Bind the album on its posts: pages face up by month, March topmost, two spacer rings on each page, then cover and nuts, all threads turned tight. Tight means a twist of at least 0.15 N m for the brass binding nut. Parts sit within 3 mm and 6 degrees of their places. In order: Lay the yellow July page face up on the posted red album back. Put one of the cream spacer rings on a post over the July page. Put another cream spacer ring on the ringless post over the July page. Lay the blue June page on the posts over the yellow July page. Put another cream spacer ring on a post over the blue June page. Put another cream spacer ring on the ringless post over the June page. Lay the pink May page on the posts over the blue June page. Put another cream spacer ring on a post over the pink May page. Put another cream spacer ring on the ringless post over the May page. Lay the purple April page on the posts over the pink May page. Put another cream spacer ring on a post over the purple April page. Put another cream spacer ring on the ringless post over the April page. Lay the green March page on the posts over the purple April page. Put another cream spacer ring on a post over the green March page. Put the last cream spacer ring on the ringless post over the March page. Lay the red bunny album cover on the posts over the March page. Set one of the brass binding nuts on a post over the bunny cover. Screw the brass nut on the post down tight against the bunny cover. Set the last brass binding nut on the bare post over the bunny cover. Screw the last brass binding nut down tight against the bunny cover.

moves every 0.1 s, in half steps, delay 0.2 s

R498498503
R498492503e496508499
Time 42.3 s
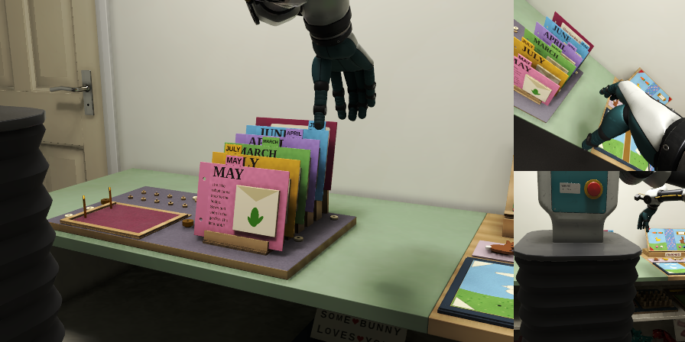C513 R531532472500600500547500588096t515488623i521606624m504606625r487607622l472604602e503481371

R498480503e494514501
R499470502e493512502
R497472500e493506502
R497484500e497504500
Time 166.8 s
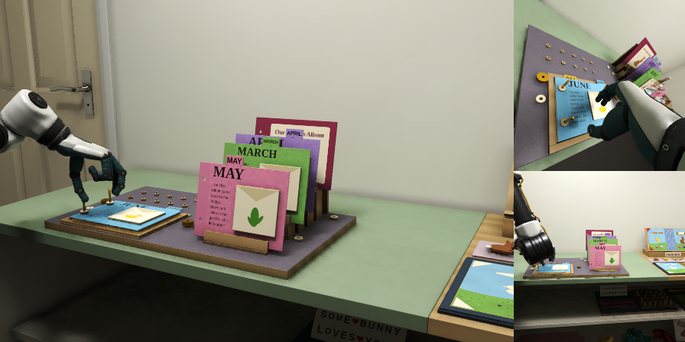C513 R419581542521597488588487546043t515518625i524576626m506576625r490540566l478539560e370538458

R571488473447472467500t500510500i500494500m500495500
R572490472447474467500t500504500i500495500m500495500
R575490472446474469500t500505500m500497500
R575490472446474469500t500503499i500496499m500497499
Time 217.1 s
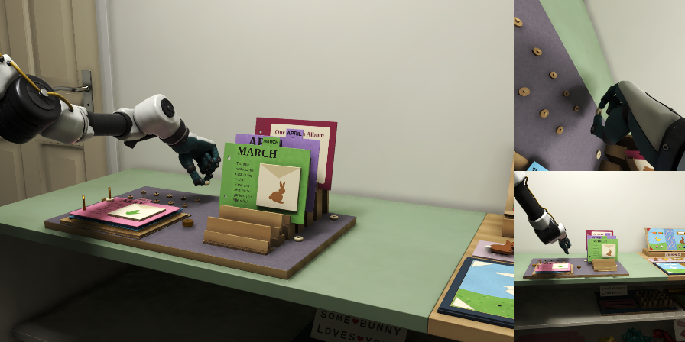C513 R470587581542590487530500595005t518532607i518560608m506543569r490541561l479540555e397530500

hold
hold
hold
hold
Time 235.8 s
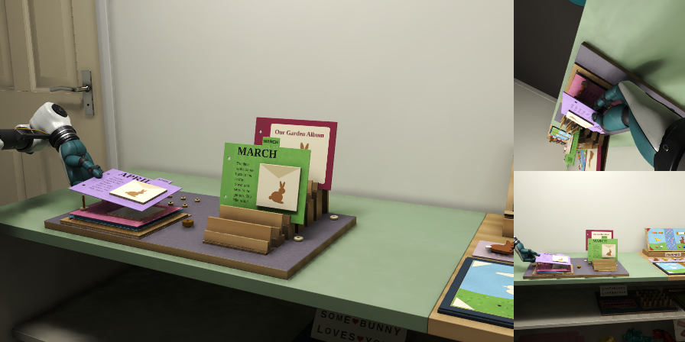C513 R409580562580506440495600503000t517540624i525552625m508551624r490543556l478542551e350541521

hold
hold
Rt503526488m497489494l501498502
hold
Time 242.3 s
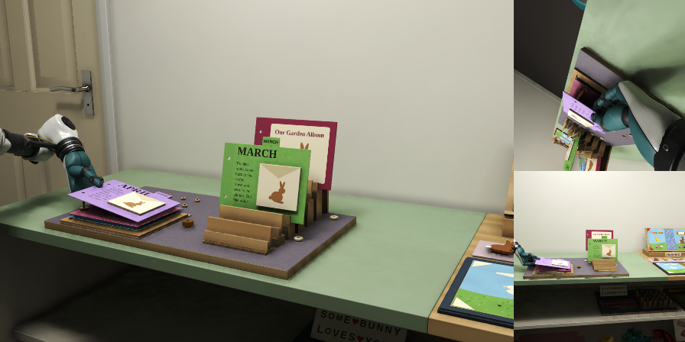C513 R410584562577503436491599493000t518539624i524551625m508550624r490543556l479538554e353537527

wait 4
R498498499
R496500499
R496502499500502500500
R496504499497502500500
R498504499
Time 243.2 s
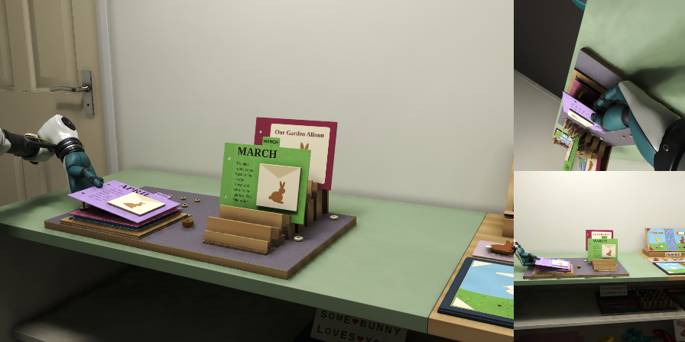C513 R410584562577503436491599493000t518539624i524551625m508550624r490543556l479538554e353537528

R500502497500502500500
R500502497503500502500
R498500499505500506500
R498498499512500514500
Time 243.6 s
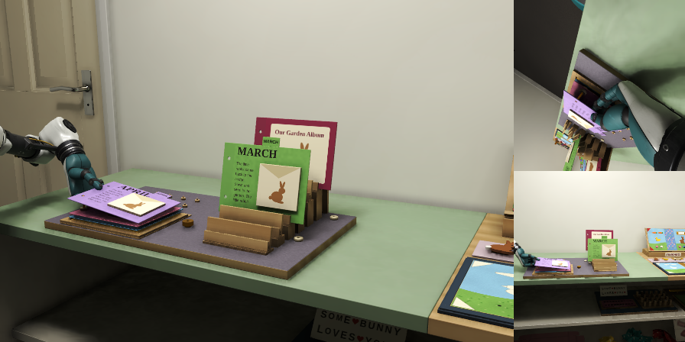C513 R410585562576504436489599493000t518538625i524551625m508549623r490543556l479538554e353537528

R498494499520502523500
R498492499525502529500
R500492497527502531500
R500492497525502529500
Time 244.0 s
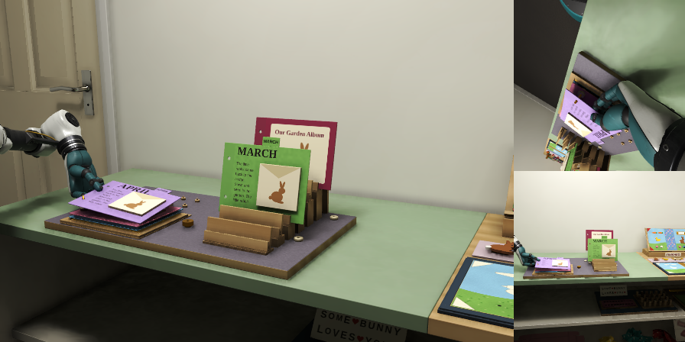C513 R410586562574521436477597504000t518538625i524551625m508548623r490543556l479538554e354539524

R500492497524502528500
R501492498521500526500
R498494499519500522500
R498496499513502515500
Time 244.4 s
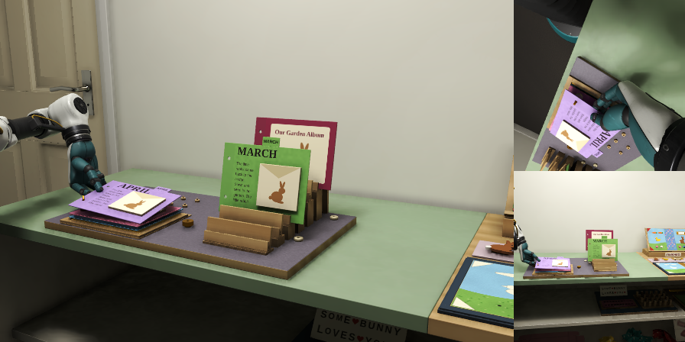C513 R410585562568544441459589520000t519538625i525552625m508548623r490543556l479538554e359541517

R498496499508502509500
hold
R497498500500500503500
hold
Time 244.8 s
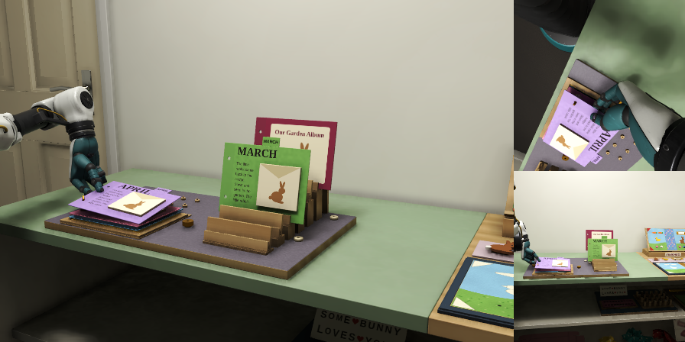C513 R410585562564552444453585526000t519538625i525552625m508549624r490543556l479538554e361542515

hold
hold
R497500500498500496500
R497500500493500492500
R497500500488500486500
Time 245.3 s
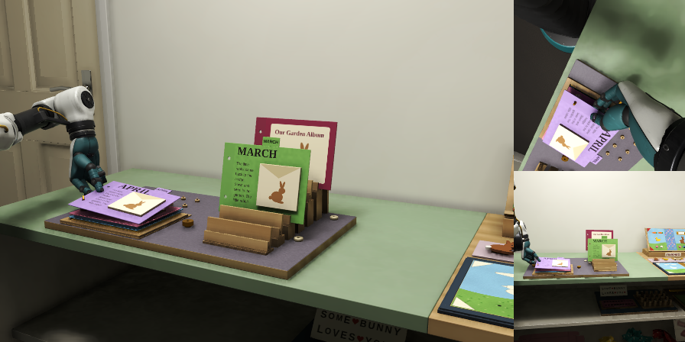C513 R410585562564552444453585525000t519538625i525552625m508549624r490543556l479538554e361542515

R497498500483500479500
R496498502481498475500
R496496502479498474500
R497496500478498473500
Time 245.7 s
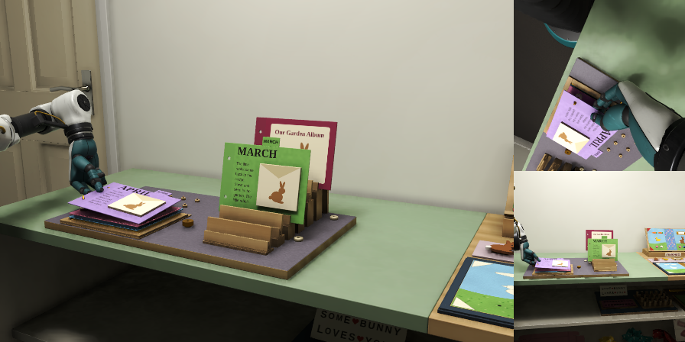C513 R410585562569540440462591517000t519539624i525552625m508550624r490543556l479538554e357541519

R496496502478498473500
R497496500481498475500
R497496500484498478500
R498496499486498482500
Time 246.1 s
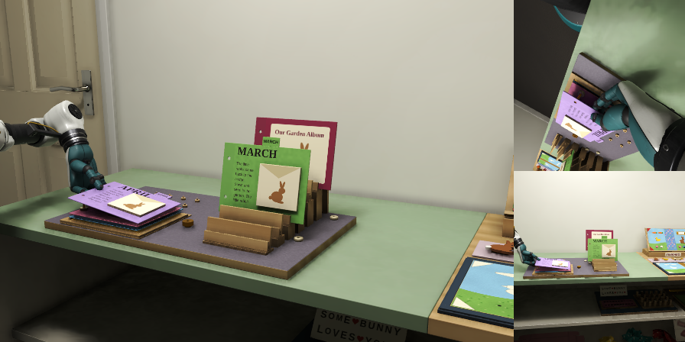C513 R410584562575519437478598503000t518539624i524551625m508550624r490543556l479538554e354539524

R498496499490498487500
R498496499494498491500
R498498499496500495500
R497498498498500496500
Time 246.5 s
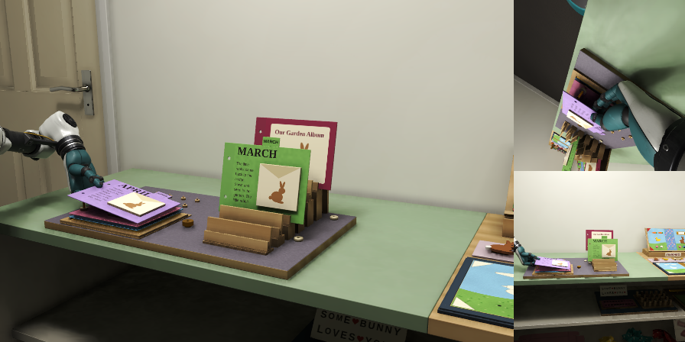C513 R410584562577505436489599494000t518538625i524551625m508549624r490543556l479538554e353538527

hold
hold
hold
hold
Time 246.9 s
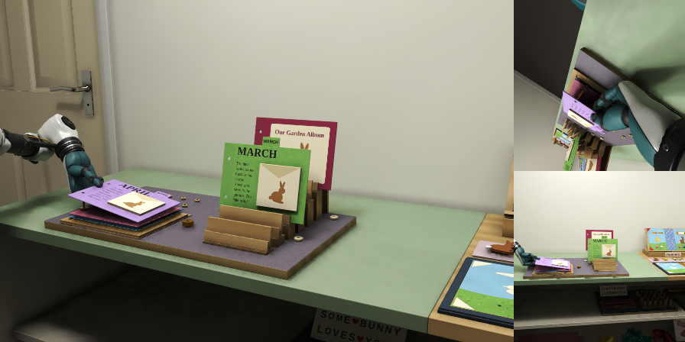C513 R410584562577503436491599494000t518538625i524551625m508549624r490543556l479538554e353538527

hold
hold
hold
hold
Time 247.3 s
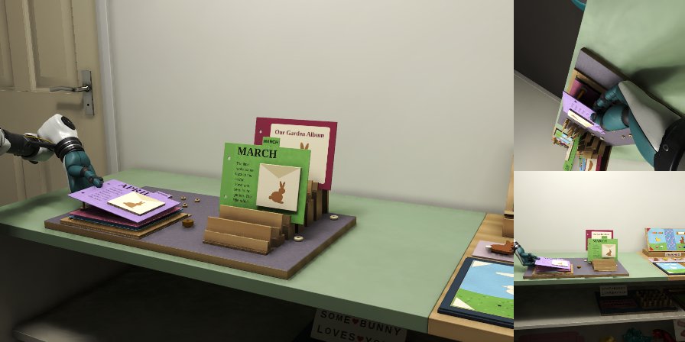C513 R410584562577503436491599494000t518538625i524551625m508549624r490543556l479538554e353538527

R498498499498500499500
R497500500497502500500
R497502500
R497502500497502500500
R498504499497500500500
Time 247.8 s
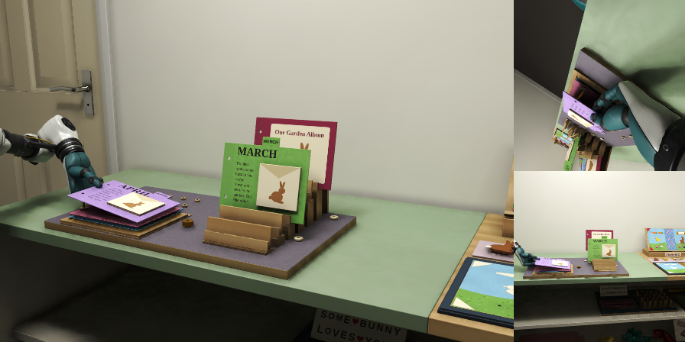C513 R410584562577502436490599492000t518538625i524551625m508549624r490543556l479538554e353537528

R500502497499500502500
R500502497502500504500
R498500499507500508500
R498496499513500515500
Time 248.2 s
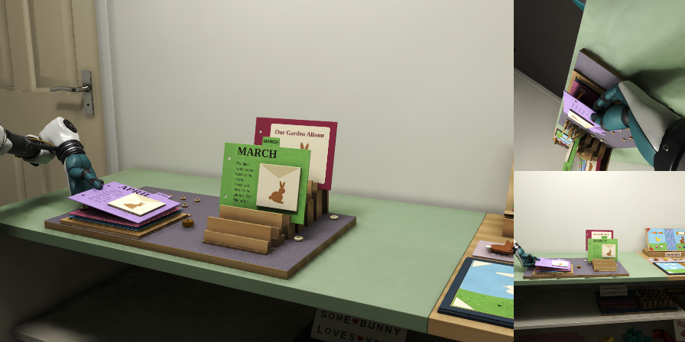C513 R410585562577503436489599492000t518538625i524551625m508549623r490543556l479538554e353537529

R498494499520502523500
R498492499524502528500
R498492499527502531500
R500492497525502529500
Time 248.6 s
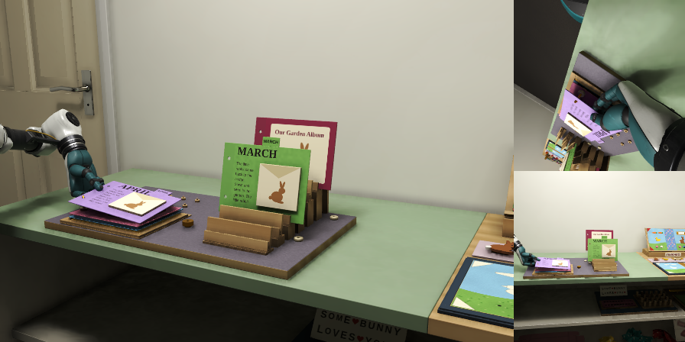C513 R410586562574521436476597503000t519538625i524551625m508548623r490543556l479538554e355539524

R500492497524502528500
R498494499521500526500
R498494499519500522500
R498494499513500515500
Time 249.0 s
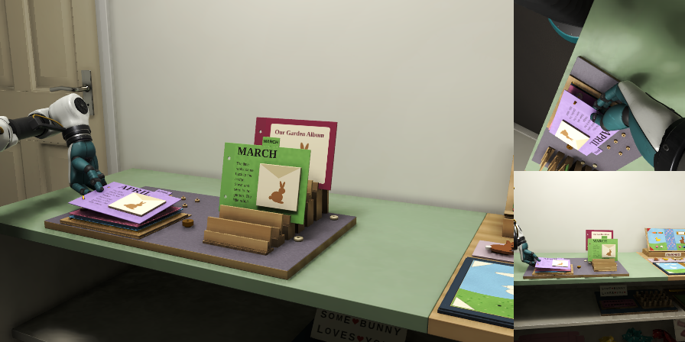C513 R410586562568544441459589519000t519538625i524551625m508549624r490543556l479538554e359541518

R497494500508502509500
R497496500
hold
hold
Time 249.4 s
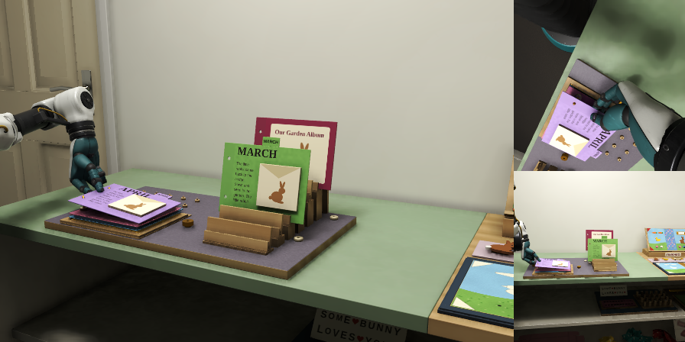C513 R410585562564552444452585524000t519538625i524551625m508550624r490543556l479538554e361542515

R498500499
R498502499
R497502500
R498500503
R496500502
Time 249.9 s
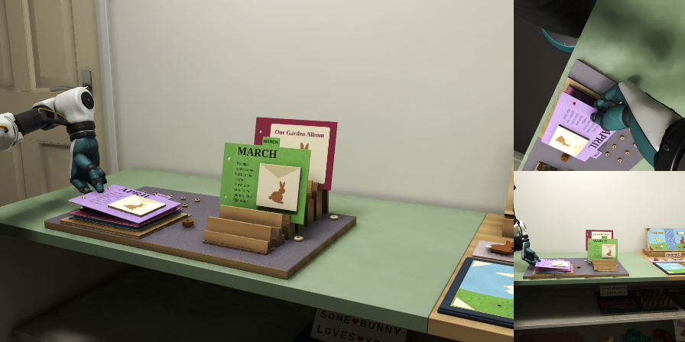C513 R410586562564552444453585524000t519538625i525551625m508550624r490543556l479538554e361542515

R494500501
R496500499
R497500498
hold
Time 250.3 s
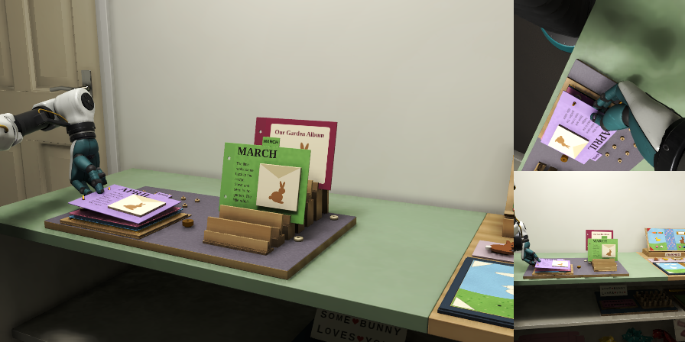C513 R410586562564552444453585524000t519538625i525551625m508550624r490543556l479538554e361542515

R498500499
hold
R497502500
hold
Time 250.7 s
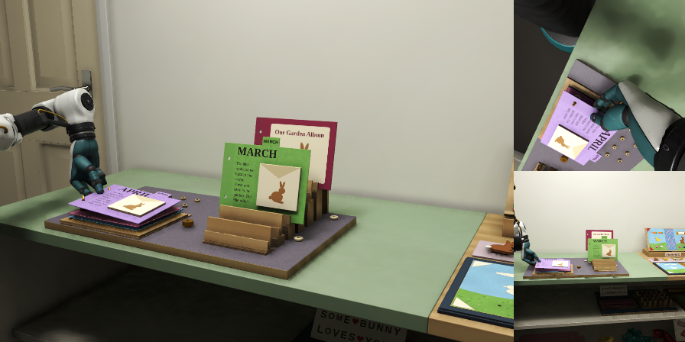C513 R410586562564552444453585524000t519538625i525552625m508549624r490543556l479538554e361542515

hold
hold
Rt499489500i500499500m500499500
Rt500489500i500499500m500499500
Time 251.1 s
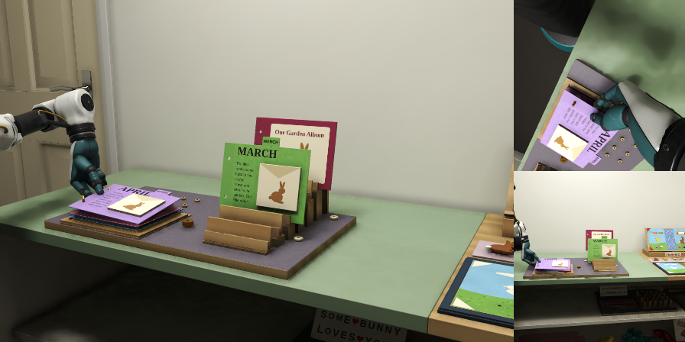C513 R410587562565552444453585524000t519538625i525552625m508549624r490543556l479538554e361542515

Rt501489500i500499500m499500500
Rt501486500i500501500m500501500
Rt498485499m500501500
Rt497491500
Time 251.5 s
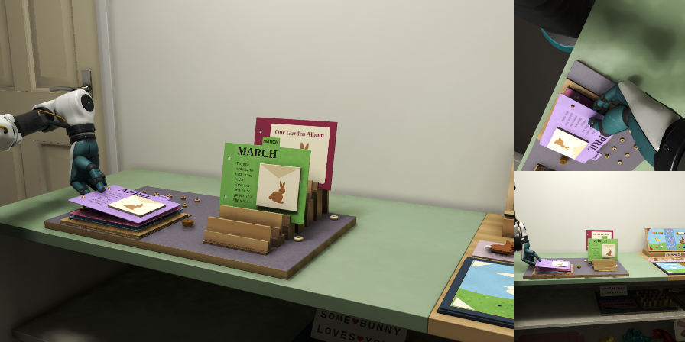C513 R409587562564552444452584525012t520523625i525551625m508549624r490543556l479538554e361542515

Rt497497500
Rt498502500
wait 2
R498498499500500507500
R500498500496502515500
